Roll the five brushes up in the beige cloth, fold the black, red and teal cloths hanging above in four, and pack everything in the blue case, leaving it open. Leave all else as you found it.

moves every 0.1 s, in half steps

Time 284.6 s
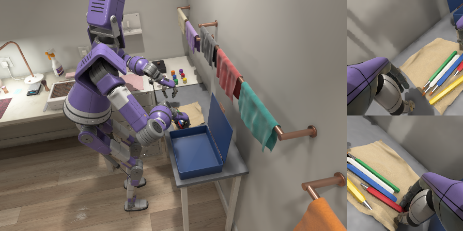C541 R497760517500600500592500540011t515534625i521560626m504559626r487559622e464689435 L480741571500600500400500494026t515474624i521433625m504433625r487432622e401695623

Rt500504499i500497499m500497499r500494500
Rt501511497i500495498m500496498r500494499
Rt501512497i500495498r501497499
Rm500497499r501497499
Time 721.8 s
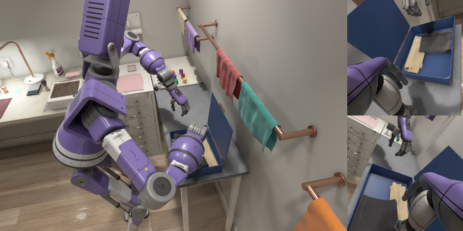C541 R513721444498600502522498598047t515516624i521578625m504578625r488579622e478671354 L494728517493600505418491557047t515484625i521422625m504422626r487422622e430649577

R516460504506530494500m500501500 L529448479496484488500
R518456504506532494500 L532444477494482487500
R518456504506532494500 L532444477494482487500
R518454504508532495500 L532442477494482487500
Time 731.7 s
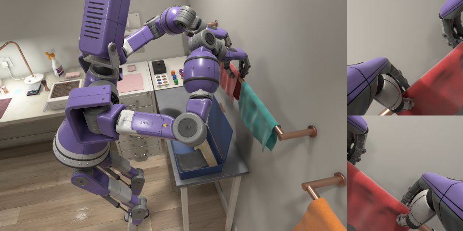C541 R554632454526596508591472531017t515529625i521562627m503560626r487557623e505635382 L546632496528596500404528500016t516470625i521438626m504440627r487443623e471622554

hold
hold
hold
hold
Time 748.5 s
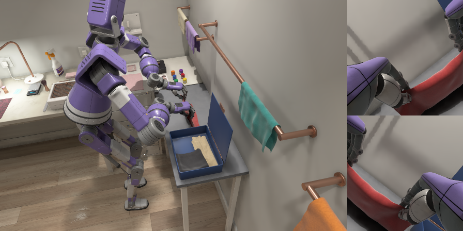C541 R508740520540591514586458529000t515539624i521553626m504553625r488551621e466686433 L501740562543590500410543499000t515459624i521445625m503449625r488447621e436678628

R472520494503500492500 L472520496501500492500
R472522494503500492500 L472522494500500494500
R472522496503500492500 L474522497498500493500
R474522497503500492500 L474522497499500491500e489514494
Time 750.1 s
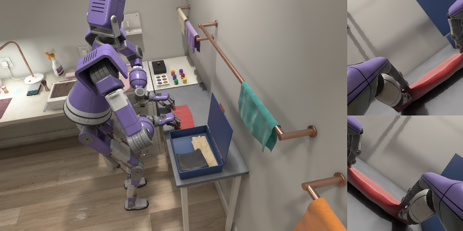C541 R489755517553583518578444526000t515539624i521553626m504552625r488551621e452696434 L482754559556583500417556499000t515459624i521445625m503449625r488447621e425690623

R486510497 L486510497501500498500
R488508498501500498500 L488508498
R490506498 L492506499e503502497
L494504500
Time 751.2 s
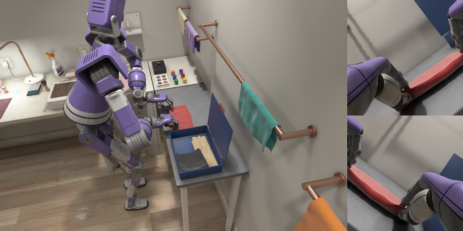C541 R487756517554582518578443526000t515539624i521554626m504554625r488555621e450697434 L480756559557582501418557500000t515459624i521444625m504446625r488444622e424691622

Rt500484500i500518500m500518500r500515500 L500500500499500497500t500519501i500484501m500486500r500483500
Rt500484501i500517500m500515501 Lt500518501i500485501m500485500
Rr500510500 L500500500500500500500i500492500m500490500r500493500
Rm500503500 Lr500497500
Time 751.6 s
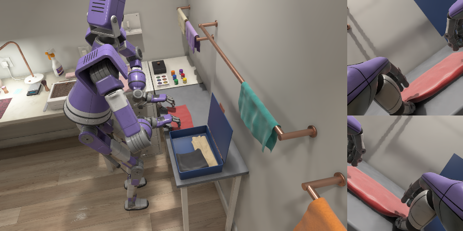C541 R487756517554582518578443526034t515522624i521572625m504571626r488571621e450697434 L480756559557582500418557499035t515478625i521428626m504429625r487428622e424691622

hold
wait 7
R498498499 L498498499
R496496501 L496496499
R492492499e504496499 L492490499
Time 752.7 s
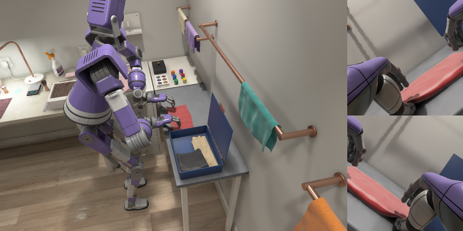C541 R486756517554582518578443526036t515522625i521572625m504572625r488573621e450697434 L479756559557582500418557499036t515479625i521428625m504428625r488427622e424691622

R490486498499500502500 L488486498499500502500
R488482498 L486482497
R484480496499500504500 L484480496501500504500
R482478496499500504500 L484478498501500504500
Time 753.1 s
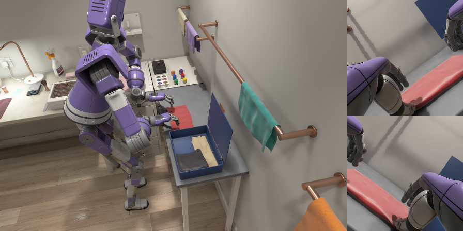C541 R484752516553583518579444526036t515522625i521572625m504572625r488573621e450696432 L477752558556583500417556499036t515479625i521428625m504428625r488427622e423690624

R485478499499500504500 L484476503500500506500
R490478503497498508500 L489474507501504509500
R496476505493494512500 L495472515501506515500
R505472508491490518500 L500470523503508522500
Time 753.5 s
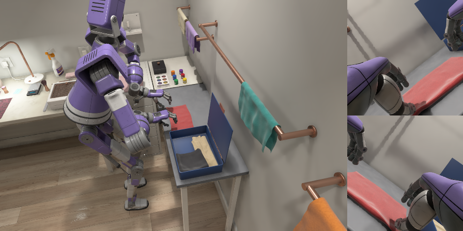C541 R481748516549585517581448528036t515522625i521572625m504572625r488573621e451694430 L474748559552586500414552501036t515479625i521428625m504428625r488427622e421685628

R510470512491488520500 L503468527502510524500
R507480509 L502478518501508515500
L502490507500504506500e506480513
L500498500
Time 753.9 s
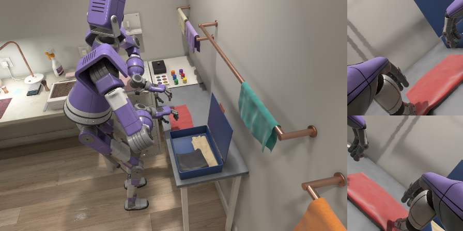C541 R482744518539591515584458535036t515522625i521572625m504572625r488573621e454691429 L474743563540592498408540506036t515479625i521428625m504428625r488427622e421677634

R502500501500500500500
hold
hold
R508488507494494511500e523484502 L503486516502504513500
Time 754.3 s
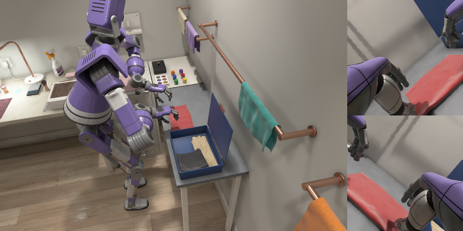C541 R482744518539591515584458535036t515522625i521572625m504572625r488573621e454691429 L474743563540592498408540507036t515479625i521428625m504428625r488427622e422677634

R514474514490488522500e542472502 L506472530504510525500
R519466519488484528500 L510464538504514531500
R517472519486484527500 L509470535502516530500
R517474519487480523500 L511472536503520527500
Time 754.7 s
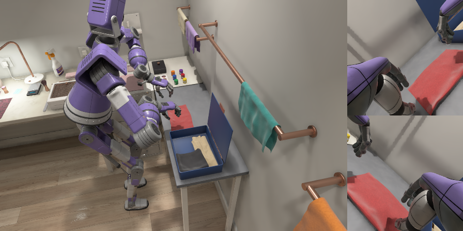C541 R485739521522597511585475546036t515522625i521572625m504572625r488573621e463685430 L475737570521598498404521515036t515479625i521428625m504428625r488427622e420664641

R515480518491478520500 L509480533504522525500
R515488518492476516500 L511488534507524522500
R515494518493472512500 L511494534506526519500
R513500517497468509500 L513498534507528517500
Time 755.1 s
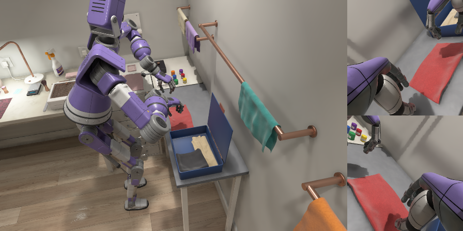C541 R487736525509599507578488562036t515522625i521572625m504572625r488573621e470679431 L476735577506600500406505533036t515479625i521428625m504428625r488427622e418654644

R511502517497468508500e526466503 L514498533507530515500
R511504517498468506500e529466508 L512500532507530515500
R511504517497468508500 L512500532507530515500
R511506517497468508500 L511500529505526515500
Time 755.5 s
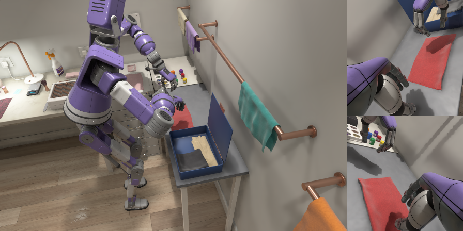C541 R489737528504600507564493576036t515522625i521572625m504572625r488573621e476672432 L478734583497600504413495549036t515479625i521428625m504428625r488427622e419648645

R512504519497466508500 L510500525504522512500e522476497
R513504517497466508500 L508500518503516510500
R511504517498468506500 L505500510502510505500
R511504517496468505500 L501500504
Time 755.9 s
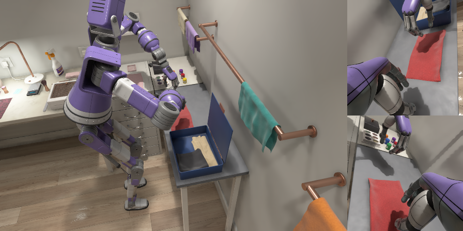C541 R492738532497600504542498591036t515522625i521572625m504572625r488573621e483665437 L480734587490599508422487561036t515479625i521428625m504428625r488427622e423644645

R510504519495468507500
R510504519497468508500
R511506517498468506500
R511510517499466504500
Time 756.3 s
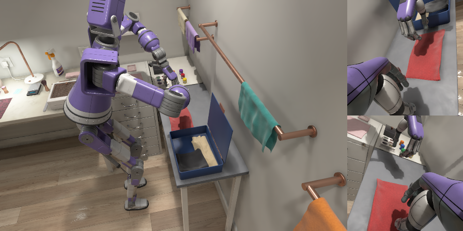C541 R494739535492600501520501598036t515522625i521572625m504572625r488573621e490656445 L480734588490599508422487561036t515479625i521428625m504428625r488427622e423644645

R509514516499468504500
R507520515499468502500e516490544
R505524515501470498500
R502526511503470499500
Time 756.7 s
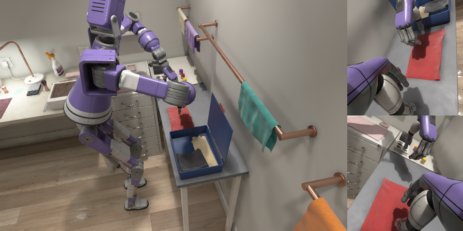C541 R495743538491600498498502600036t515522625i521572625m504572625r488573621e494653454 L480734588490599508422487561036t515479625i521428625m504428625r488427622e423644645

R503522510503474497500
R501516509503482499500
R500510506503490499500
hold
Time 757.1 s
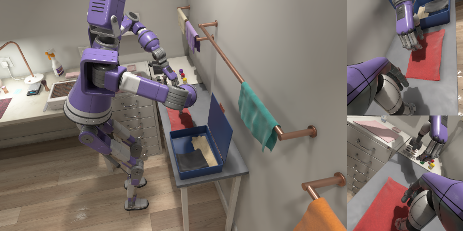C541 R496746540493600499485500599036t515522625i521572625m504572625r488573621e493659456 L480734588490599508422487561036t515479625i521428625m504428625r488427622e423644645

R501504498501498498500
hold
R500500500
R500500500
R498506499
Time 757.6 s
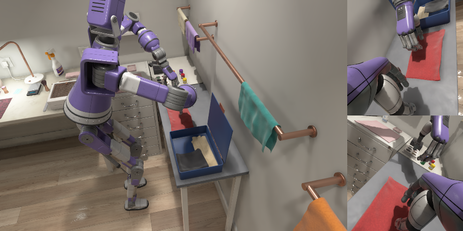C541 R496747540493600499484500599036t515522625i521572625m504572625r488573621e493660456 L480734588490599508422487561036t515479625i521428625m504428625r488427622e423644645

R498514499
R497524501
R497532501
R496536499
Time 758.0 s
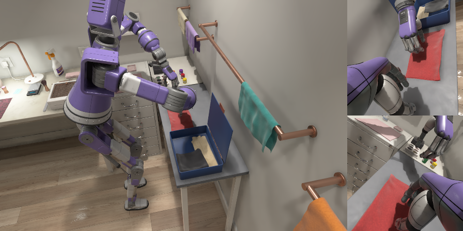C541 R495751540493600499484500599036t515522625i521572625m504572625r488573621e492663457 L480734588490599508422487561036t515479625i521428625m504428625r488427622e423644645

R496534499
R498528499500500500500
R497524501e498512510
R500516500
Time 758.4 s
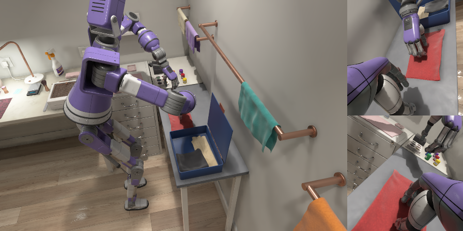C541 R495757540493600499484500599036t515522625i521572625m504572625r488573621e490667458 L480734588490599508422487561036t515479625i521428625m504428625r488427622e423644645

R500514500
R500510500
R500510500
R500506500
